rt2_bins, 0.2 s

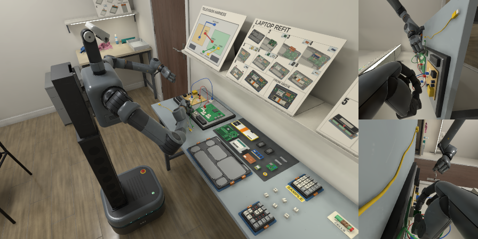R 572 -4 46, 87 12 -47, -2 98 21, 1, tips 17 33 108, 25 56 110, 6 45 63, -14 43 56. L 603 297 114, 70 -32 -64, 26 95 -19, 0, tips 15 -43 107, 24 -49 108, 6 -44 71, -13 -41 63. Base. Camera -11 -1042 877, 33 71 -62, 89 -46 -6

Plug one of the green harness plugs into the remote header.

0 128 128 128 128 128 128 255 126 119 134 128 137 136 128 128 128 128 128 128 128 128 128 128 128 128 255 129 125 126 128 130 126 128 128 127 128 128 127 128 128 128
